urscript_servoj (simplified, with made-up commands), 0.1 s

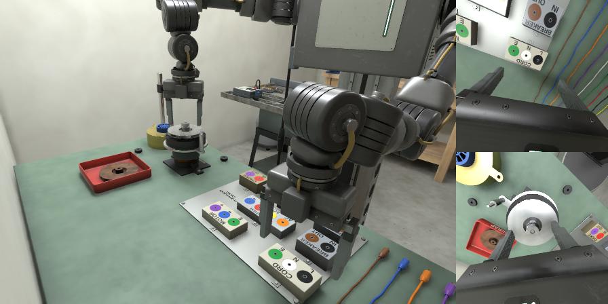R joints 97 49 -114 116 -71 -4 115, 451 -341 1009, 0 0 -100, -64 77 0, 76. L joints 42 -9 0 66 -20 -110 25, 640 153 959, 0 0 -100, 0 100 0, 110. Torso joints 864. Base. Camera 956 278 1253, -69 -60 -40, -67 74 3
right: servoj([1.7012, 0.8633, -1.9938, 2.0194, -1.2429, -0.0629, 2.0051])
right: rq_move(80)
left: servoj([0.7415, -0.1562, 0.0062, 1.1576, -0.3490, -1.9245, 0.4302])
left: rq_move(0)
set_torso([0.864])
set_base([0.000, 0.000, 0.0000])

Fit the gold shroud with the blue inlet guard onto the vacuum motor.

right: servoj([1.7329, 0.9010, -1.9893, 2.0410, -1.2657, -0.0413, 1.9376])
left: servoj([0.7404, -0.1570, 0.0050, 1.1606, -0.3490, -1.9263, 0.4314])
set_base([0.000, 0.000, -0.0001])
